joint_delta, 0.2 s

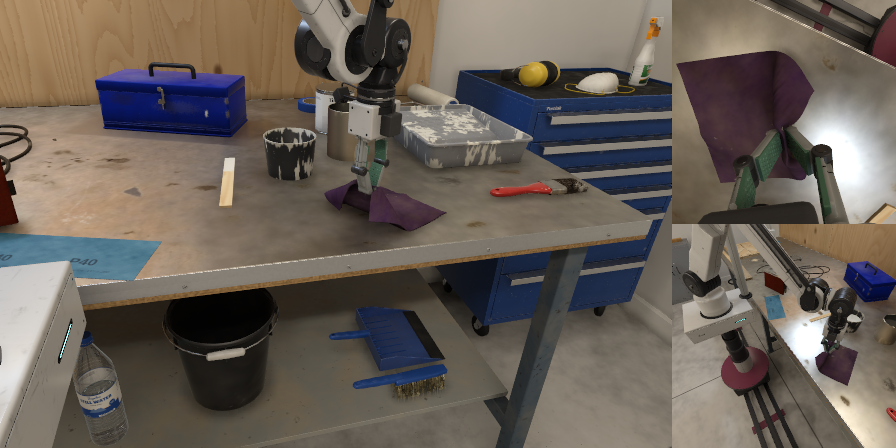R joints -34 41 135 0 90 92, 602 381 942, 0 0 -100, -85 -52 0, 5. Torso joints 369. Base. Camera 322 -373 1290, 25 85 -47, 96 -26 3

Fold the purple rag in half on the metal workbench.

R502537458500498498495 B500500500
